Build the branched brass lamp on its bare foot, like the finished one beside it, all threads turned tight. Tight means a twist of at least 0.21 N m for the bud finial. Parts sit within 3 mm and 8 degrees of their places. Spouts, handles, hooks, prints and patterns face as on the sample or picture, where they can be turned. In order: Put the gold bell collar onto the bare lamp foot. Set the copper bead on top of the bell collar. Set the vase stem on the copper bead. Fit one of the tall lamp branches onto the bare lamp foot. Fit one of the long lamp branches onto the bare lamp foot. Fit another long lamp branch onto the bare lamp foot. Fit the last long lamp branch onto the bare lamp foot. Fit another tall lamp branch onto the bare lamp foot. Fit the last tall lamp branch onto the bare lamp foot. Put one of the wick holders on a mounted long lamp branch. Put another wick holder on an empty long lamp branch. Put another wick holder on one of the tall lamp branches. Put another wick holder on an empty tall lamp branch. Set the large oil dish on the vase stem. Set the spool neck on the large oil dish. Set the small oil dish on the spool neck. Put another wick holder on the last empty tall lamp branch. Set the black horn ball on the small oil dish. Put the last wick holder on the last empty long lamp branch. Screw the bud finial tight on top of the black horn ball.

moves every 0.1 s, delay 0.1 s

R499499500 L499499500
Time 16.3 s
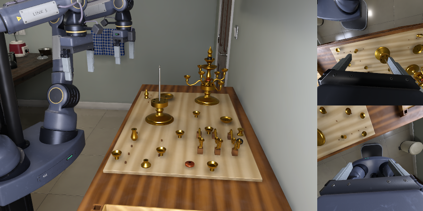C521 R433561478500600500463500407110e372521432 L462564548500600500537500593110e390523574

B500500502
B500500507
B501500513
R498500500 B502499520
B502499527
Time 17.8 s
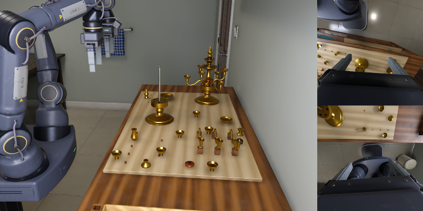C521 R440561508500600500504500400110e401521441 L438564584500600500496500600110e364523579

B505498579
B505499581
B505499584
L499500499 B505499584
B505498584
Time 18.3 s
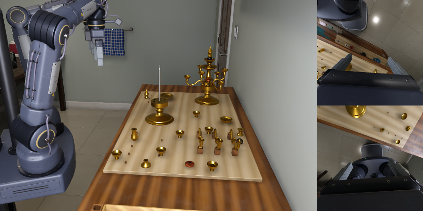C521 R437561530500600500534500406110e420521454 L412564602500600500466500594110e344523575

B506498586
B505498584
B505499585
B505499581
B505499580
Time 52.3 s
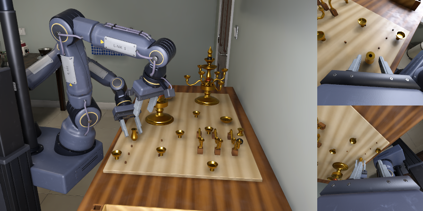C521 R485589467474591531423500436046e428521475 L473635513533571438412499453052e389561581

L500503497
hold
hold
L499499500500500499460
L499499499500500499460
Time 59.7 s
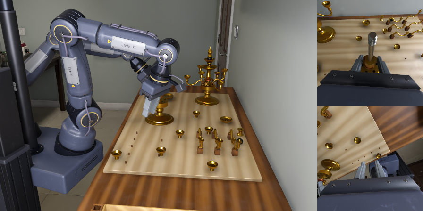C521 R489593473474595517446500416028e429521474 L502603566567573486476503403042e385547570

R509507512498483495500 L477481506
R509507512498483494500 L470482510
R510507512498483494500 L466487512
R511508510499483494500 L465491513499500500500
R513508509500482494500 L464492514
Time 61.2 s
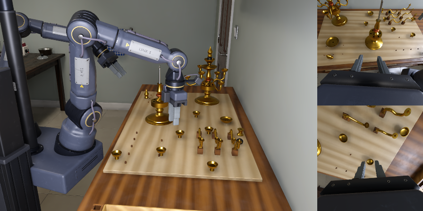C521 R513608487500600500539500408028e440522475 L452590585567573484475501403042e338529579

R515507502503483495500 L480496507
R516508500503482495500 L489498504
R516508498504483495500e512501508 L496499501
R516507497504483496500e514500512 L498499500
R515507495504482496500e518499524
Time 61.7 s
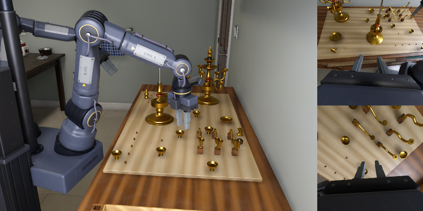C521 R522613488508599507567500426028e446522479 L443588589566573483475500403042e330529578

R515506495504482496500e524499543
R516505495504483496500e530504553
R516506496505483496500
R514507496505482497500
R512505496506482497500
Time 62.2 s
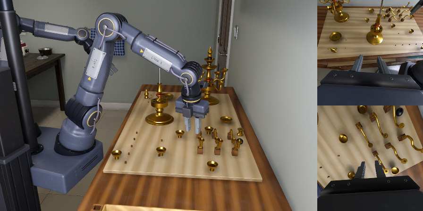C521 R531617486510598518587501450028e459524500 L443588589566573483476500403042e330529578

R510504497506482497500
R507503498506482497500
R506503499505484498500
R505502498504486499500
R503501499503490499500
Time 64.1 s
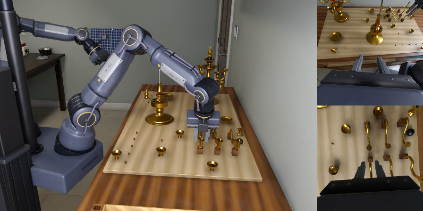C521 R537625485503594534600501491028e478535505 L443588589566573483476500403042e330529578

R498508499
R499502499
R499500499
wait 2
R499499500500500500472
hold
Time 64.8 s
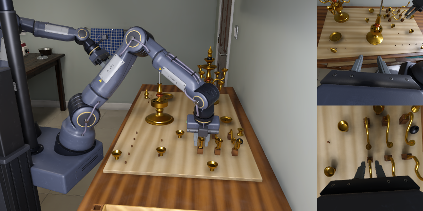C521 R537629485503594534600500491028e480537505 L443588589566573483476500403042e330529578

hold
hold
hold
hold
R498497499
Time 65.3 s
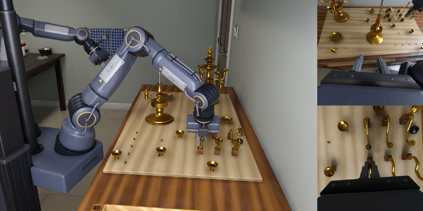C521 R537629485503594534600501491007e480537505 L443588589566573483476500403042e330529578

R498490499e496497502
R498481499500501499500e492494501
R498473501
R495468504500502500500
R490466515500506500500
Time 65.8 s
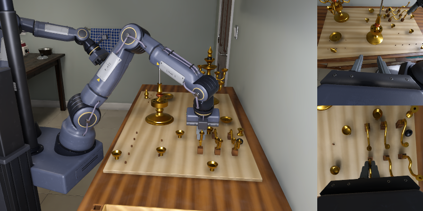C521 R537620485504594534599500489007e476534505 L443588589566573483476500403042e330529578

R484467526500511500500
R478466533500514501500
R476468536500515501500e440483436
R476471538500515501500e449495435
R476473539500516500500e462502453
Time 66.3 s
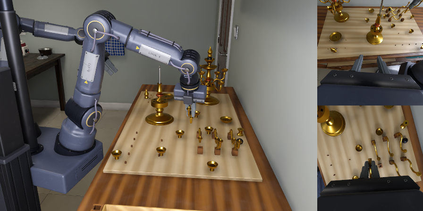C521 R527603501511594532595500468007e450522487 L443588589566573483475500403042e330529578

R474481542499516500500
R472490544499516500500
R471496546500516501500
R471498546501516501500
R470500546501516501500
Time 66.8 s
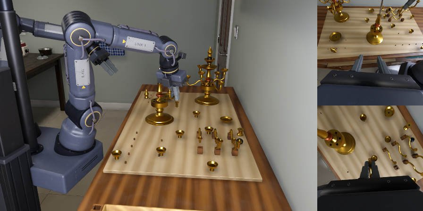C521 R513597524519595526581500442007e436523472 L443588589566573483475500403042e330529578

R470501546500515501500
R471504545500515501500
R472507545500516501500
R472509544501516500500
R474509540501515500500
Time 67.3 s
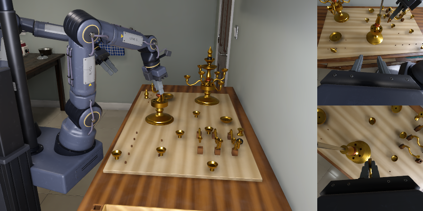C521 R498600549525595519561499421007e438522476 L443588589566573483476500403042e330529578

R478508532501515501500
R484506523501513501500
R490503513500509500500
R494500506500505500500
R497499502
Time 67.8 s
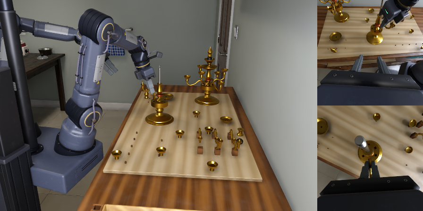C521 R490603562528595513543499410007e447521484 L443588589566573483476500403042e330529578

hold
hold
hold
hold
R500499498
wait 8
R499501499
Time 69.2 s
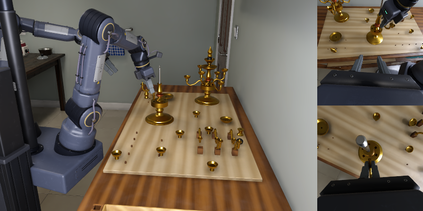C521 R490603562528595513542500409007e448521485 L443588589566573483476500403042e330529578

R499503499499501500500
R499504499
R499505500500500500500
R499505499
R499506499
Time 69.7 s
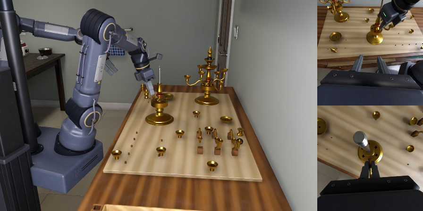C521 R490606562528595512542500409007e448522486 L443588589566573483476500403042e330529578

R499506499
R499507499
R499507499
R499506499
R499503499
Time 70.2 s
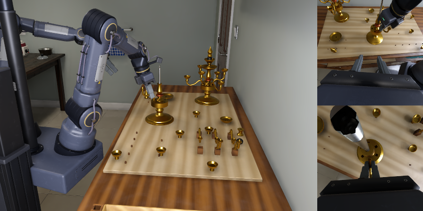C521 R490610562528595513542500409007e449522487 L443588589566573483476500403042e330529578

R499501499
hold
hold
R499500499500500500513 L483499506
L468499512
L464499514
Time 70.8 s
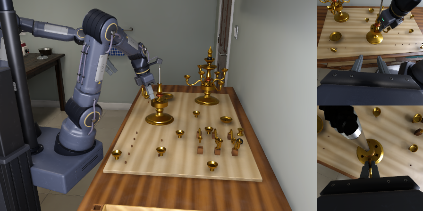C521 R490610562528595513542500409007e450522487 L441588590566573483476500403042e328528577

L469499511
L479500507
R499496499 L489500503
R496483498500499500500 L496500501
R494468496500497500500
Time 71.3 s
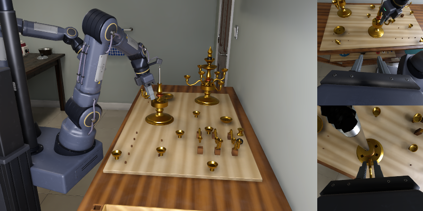C521 R490610562528595512542500409020e450522487 L427588595566573483476500403042e318527574

R498459494500492500500
R506460491500489501508
R518470483500486501500
R528484475499485500500
R535494469499485500500
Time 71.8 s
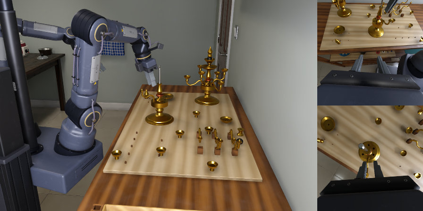C521 R492592558525595517555500417020e442522479 L427588596566573483475500403042e318527574

R538498467499485500500
R538499466500484500500 L499499499
R539500465499484500500
R538501466499485500500
R537504468499485500500
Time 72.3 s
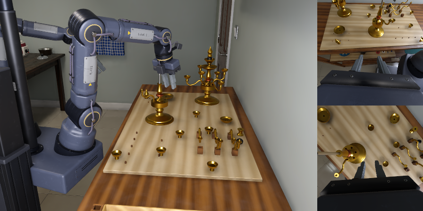C521 R513591540518596522577500436028e441521479 L427588596566573483476500403042e318527574

R532513471499484500500
R529524473499484500500
R524534478499485500500
R521540480499484500500
R520542481499484499500
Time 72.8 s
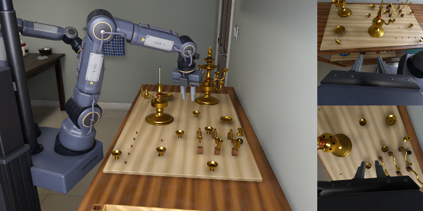C521 R530601526510596525592501460028e452522490 L427588596566573483476500403042e318527574

R519540481499485499500
R515533484499486499500
R511524488500487500500
R506515492500491500500
R502506496500495499500
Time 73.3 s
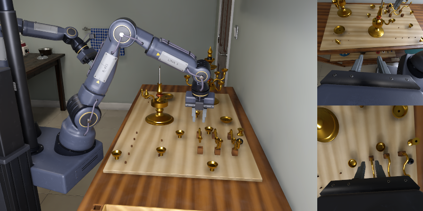C521 R540621517503596526599501486028e468528501 L427588596566573483476500403042e318527574

hold
hold
R499499500
hold
hold
hold
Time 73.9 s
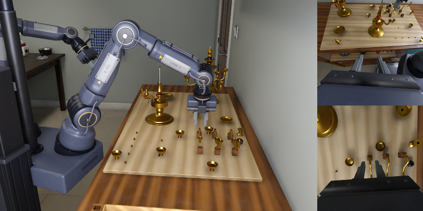C521 R541623517503596526600500491028e470529501 L427588596566573483476500403042e318527574

hold
R499498500
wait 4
R498499499
hold
hold
hold
R499510500
R498519500
R498520500
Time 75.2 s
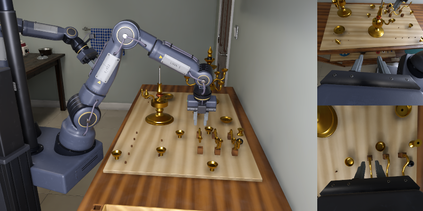C521 R540624517503596526600500491028e470530502 L427588595566573483476500403042e318527574

R499516500
R499509500
R498503500
hold
hold
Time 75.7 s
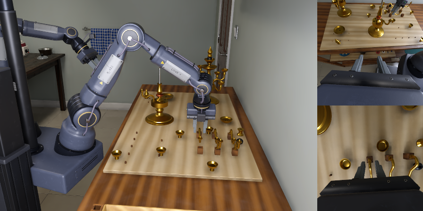C521 R540632517502596526600500491028e473532503 L427588596566573483476500403042e318527574

R499499499500500500472
hold
hold
hold
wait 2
R499497500
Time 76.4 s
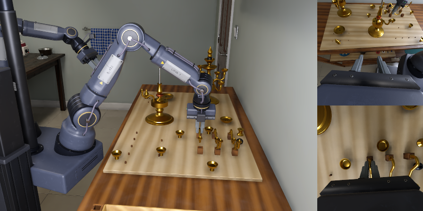C521 R540632517502596526600500491007e473532503 L427588596566573483476500403042e318527574

R499490499
R499481499
R497473499500502500500
R495469500500503500500
R490466502500507500500
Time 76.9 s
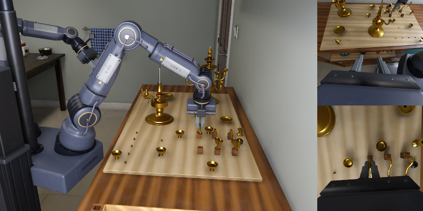C521 R540625517503597526599500490007e470530502 L427588596566573483476500403042e318527574

R485467504499513500500
R480468506499516500500
R478469508500517500500
R478469508500518500500
R478469507500519500500
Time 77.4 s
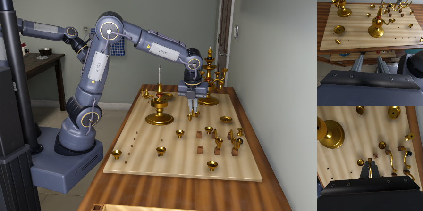C521 R532608520509597524594500467007e455523492 L427588596566573483475500403042e318527574

R478468507500519501500
R478469507500519501500
R478471508500519500500
R477473510500518500500
R476480515500518501500
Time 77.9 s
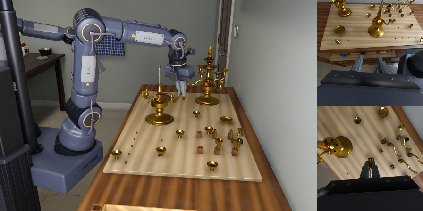C521 R521592524517597519577499436007e441521480 L427588596566573483475500403042e318527574

R476488520500519501500
R475495524500519501500
R474498527500519501500
R474499528501519500500
R474500528501519500500
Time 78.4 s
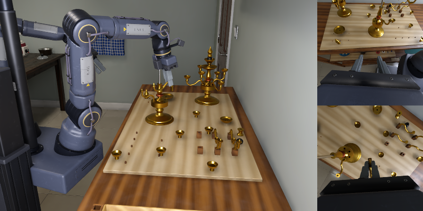C521 R508586535521597512551499414007e437521476 L427588596566573483476500403042e318527574

R474500527500519501500
R474499528500519501500
R475499528501518500500
R474499527501518500500
R474499526500519501500
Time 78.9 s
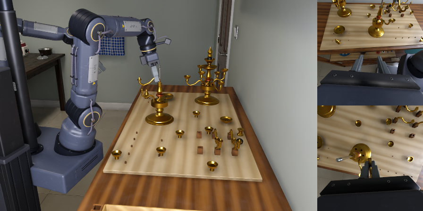C521 R494586551524597504518499402007e442521480 L427588596566573483476500403042e318527574

R476501526500519501500
R484508524501519501500
R493515520501519500500
R502523517500519500500
R508528514500518501500
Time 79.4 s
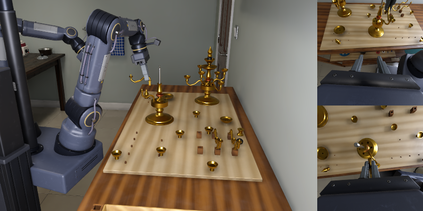C521 R485589564523597495483500401007e453522491 L427588596566573483476500403042e318527574

R511528512501518501500
R510525510501519500500
R508519507501517500500
R505514505500515500500
R502507503500510500500
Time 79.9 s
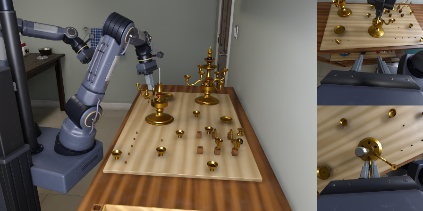C521 R490604571520597488451499413007e463526503 L427588596566573483476500403042e318527574

R500503501501505500500
hold
hold
hold
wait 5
R499501500
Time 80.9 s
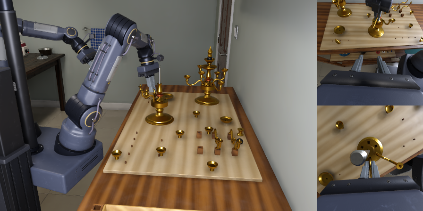C521 R490606572518597487442500418007e464527506 L427588596566573483476500403042e318527574

R499504500499500499500
R499506500
R499506499
R500507499
R500508499
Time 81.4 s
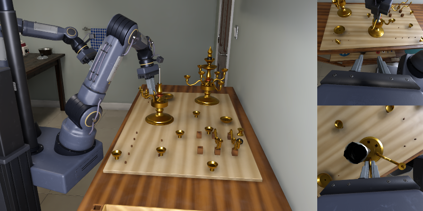C521 R490609572519597486442499418007e465527507 L427588596566573483476500403042e318527574

R499508499
R499508499
R499505500
R499502500
hold
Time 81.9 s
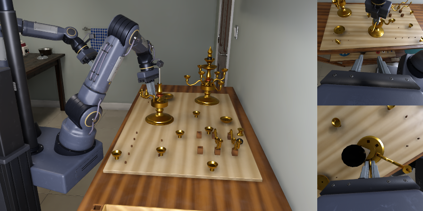C521 R490613572519597486442499418007e466528508 L427588596566573483476500403042e318527574

hold
R499499499500500500513
hold
hold
hold
R499497499
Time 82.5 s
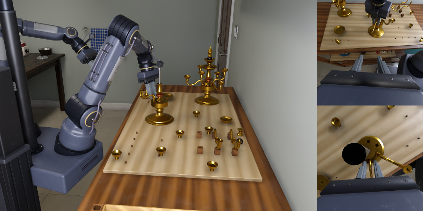C521 R490613572519597486442499418020e466528508 L427588596566573483476500403042e318527574

R496484499500498500500
R493469498500496500500
R490461492500491499500
R490460484500486499508
R490462480500483499500
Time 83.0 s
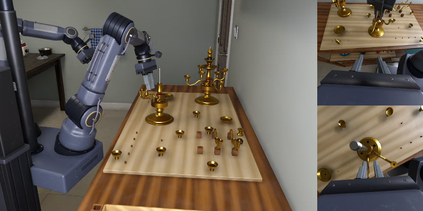C521 R488600570521597488451500413020e462525503 L427588596566573483475500403042e318527574

R493464478499482499500
R503473477499482499500
R516483475500482499500
R527492473500482499500
R533497473499482499500
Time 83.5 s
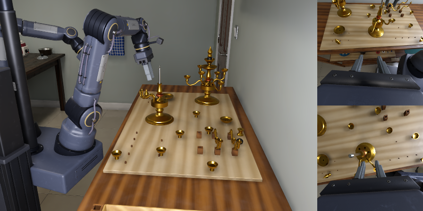C521 R490586558526597496482500402028e450522488 L427588596566573483475500403042e318527574

R536499474499482499500
R537499474500482499500
R537499472500481499500
R535499472500481498500
R535499473500481498500
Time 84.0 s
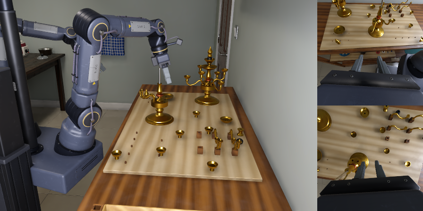C521 R510586544527596504516500401028e444521482 L427588596566573483476500403042e318527574

R536499473500481499500
R536499473500482499500
R536499473500482498500
R535499473500481498500
R535501474500481499500
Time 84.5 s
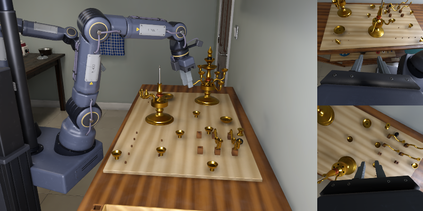C521 R530586530525596514549500413028e445521485 L427588596566573483476500403042e318527574

R533507477501481499500
R532514481501481498500
R530523486500481498500
R528529491500482499500
R528533492501481499500e537518512
